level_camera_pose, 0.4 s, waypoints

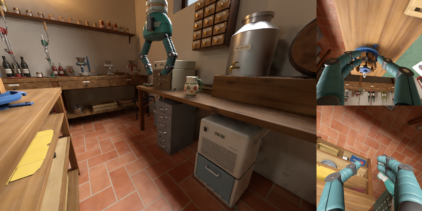R -2 2 388, 1 100 0, 89 -1 -46, 37, tips 0 -28 146, 12 26 146, -12 26 147. L -464 -126 154, -26 92 30, -76 0 -65, 37, tips 0 28 145, 12 -27 146, -12 -26 147. Base. Head -27 17. Camera 135, 0 30 96, 100 0 0
R499501347501600500589499454037t500500500i500500500m500500500 L384468289474592530424500435037t500500500i500500500m500500500 B500500500 E500500

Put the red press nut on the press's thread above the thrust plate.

R500501347501600500589499454036 B489543561
